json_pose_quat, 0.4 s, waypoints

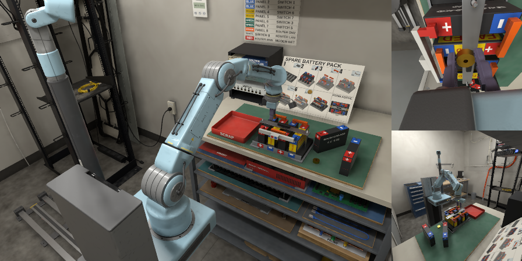R 681 -91 167, 0 0 -100, 99 15 0, 25. Base. Camera -374 -525 836, 64 54 -54, 60 -80 -9
{"arm": {"position": [0.681, -0.091, 0.167], "rotation": [0.001, 0.652, 0.758, 0.000], "gripper": 0.025}, "base": [0.000, 0.000, 0.000]}

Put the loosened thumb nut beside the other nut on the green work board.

{"arm": {"position": [0.660, -0.158, 0.167], "rotation": [0.000, 0.836, 0.549, 0.000], "gripper": 0.000}}
